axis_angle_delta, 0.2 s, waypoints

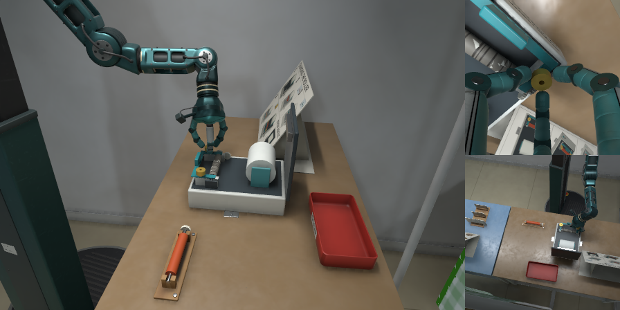R 195 -446 891, 8 3 -100, 90 44 8, 30, tips 0 -24 151, 20 12 152, -20 11 151. Base. Camera -606 -765 1353, 83 25 -50, 30 -95 2

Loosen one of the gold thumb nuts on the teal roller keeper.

position: -0.1 0.0 0.0; rotation: 0.02 -0.03 -1.00 29.5; gripper: 3.1; thumb: 0.0 -0.1 0.1; index: 0.1 0.1 0.1; middle: -0.1 0.0 0.1
base: 0.0 0.0 0.0
